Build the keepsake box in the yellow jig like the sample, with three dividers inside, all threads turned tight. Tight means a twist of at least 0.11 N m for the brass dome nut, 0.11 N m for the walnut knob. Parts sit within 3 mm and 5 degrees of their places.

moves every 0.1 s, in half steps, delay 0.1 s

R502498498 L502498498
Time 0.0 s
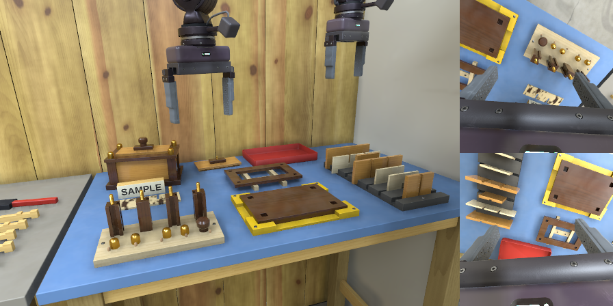C517 R573512439500600500420500440110e645433417 L487526391500600500420500440110e495442317

R502500498 L502500498
hold
Re495494507 Le497496509
Re493490509 Le495490509
Re493488509 Le495490509
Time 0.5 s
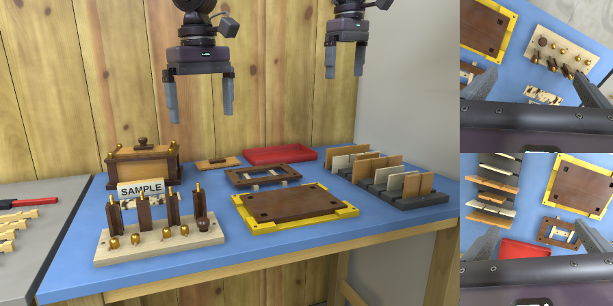C517 R573512439500600500420500440110e645433418 L487526391500600500420500440110e494442317

Re494488511 Le493490509
R502500498e494484511 L502500498e494486511
Re492482513 Le494484511
Re492480513 Le492482512
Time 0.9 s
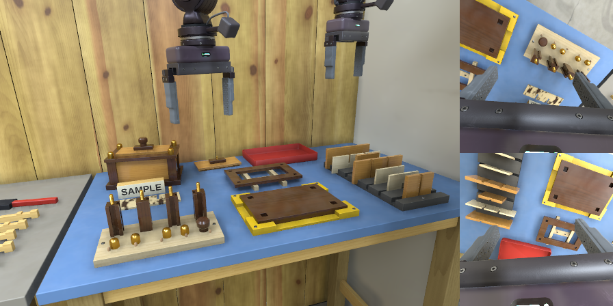C517 R573512439500600500420500440110e645429420 L487526391500600500420500440110e493438318

Re492478513 Le492480513
Re490478516 L502500498e492480513
Re490478516 Le492480513
Re488476514 Le494480513
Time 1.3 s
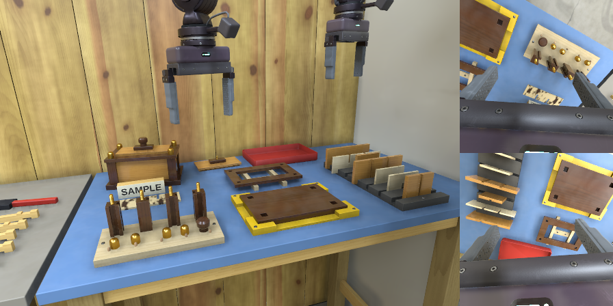C517 R573512439500600500420500440110e645424422 L487526391500600500420500440110e491434319

Re488478512 Le494480515
Re488478512 Le494482515
Re488478512 Le494482515
Re488478512 Le494482515
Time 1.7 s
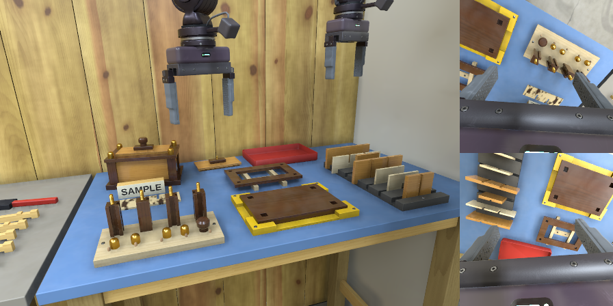C517 R573512439500600500420500440110e643419425 L487527391500600500420500440110e489429321

Re488480512 Le496482515
R502498498e486480512 L502498498e496482515
Re486480511 Le497482517
Re487482508 Le498486514
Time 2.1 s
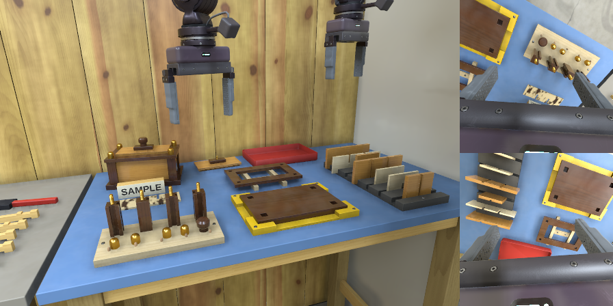C517 R573512439500600500420500440110e642414428 L487526391500600500420500440110e488424323

R502498498e489488508 L502498498e500490512
Re491490506 Le500492512
hold
Re492496503 L502496498e501498508
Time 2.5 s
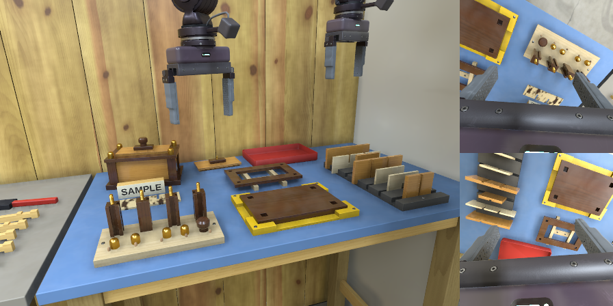C517 R573512439500600500420500440110e640410429 L487526391500600500420500440110e488421324

L502496498
hold
hold
hold
B501501499
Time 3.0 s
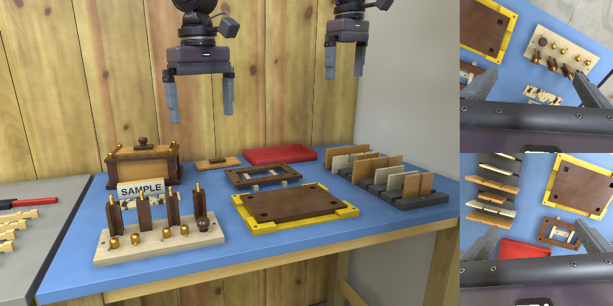C517 R573512439500600500420500440110e640409429 L487526391500600500420500440110e487420324

B504506492
B510515480
B516525466
B523534454
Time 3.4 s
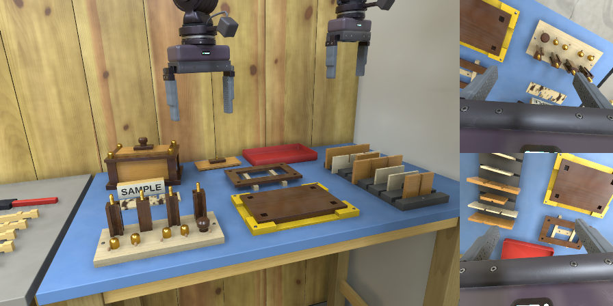C517 R574512440500600500417500444110e640409428 L486526396500600500417500444110e484420328

B528542444
B532547437
B535550432
B537551430
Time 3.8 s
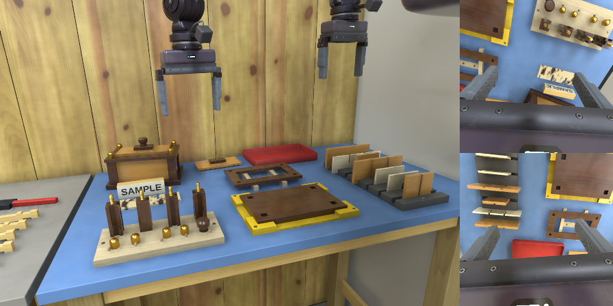C517 R572512444500600500409500460110e636410421 L478527416500600500409500459110e467421348

B536550431
B534547433
B531543439
B527538447
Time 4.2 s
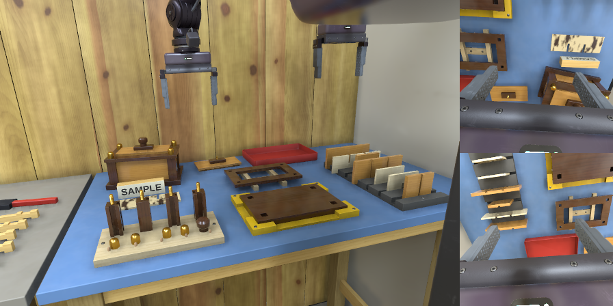C517 R573512450500600500402500480110e631409413 L475527442500600500402500480110e449420378

B521531458
B515523469
B508513482
hold
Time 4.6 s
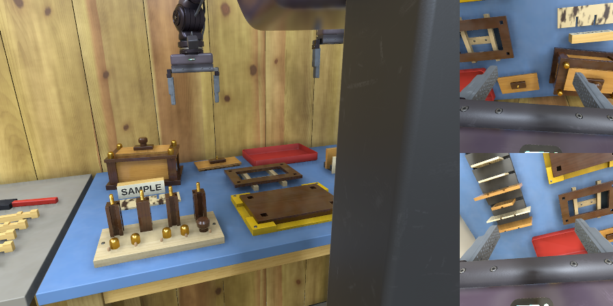C517 R574512453500600500400500492110e627409408 L476527457500600500400500492110e442420399

hold
hold
hold
hold
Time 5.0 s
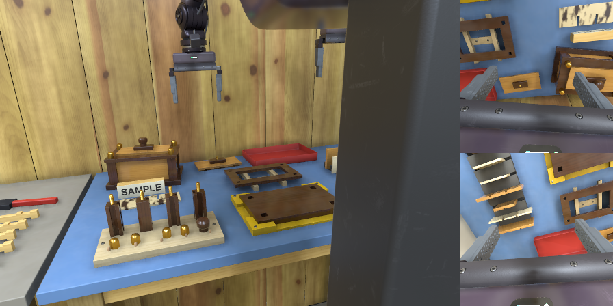C517 R575512452500600500400500492110e627409408 L477526456500600500400500492110e441420400

hold
hold
hold
hold
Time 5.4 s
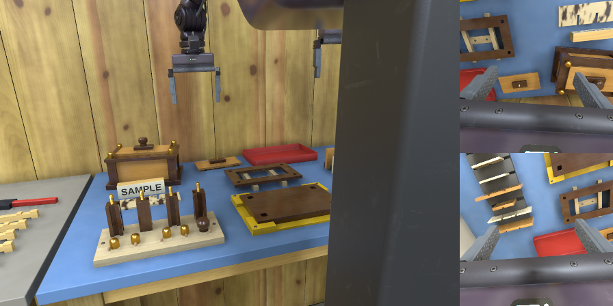C517 R574512453500600500400500492110e626409408 L476527457500600500400500492110e441420400

hold
R508510499500490500460e501516508 L502506486500508500460e494512503
R513524504500478500460e508532513 L503516471500520500460e481524497
R524544508500458500460e519548517 L503528447500536500460e467536487
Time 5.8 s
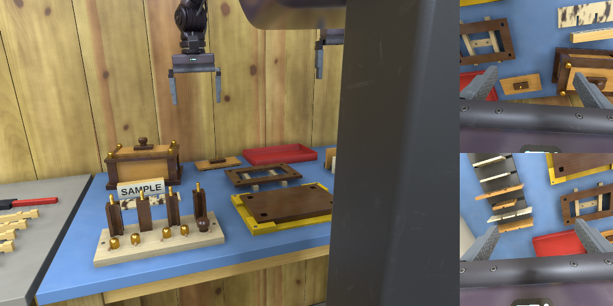C517 R576514453500600500401500486110e627411409 L477527455500600500400500497110e440421400

R534564511500438500500e525564518 L506540424500550500460e456544481
R547582513500422500500e531582515 L509550405500562500460e454550477
R553592514502412500460e530586511 L509554395500568500469e462546476
R555596513502408502460e521578507 L511554393500570500500e461554474
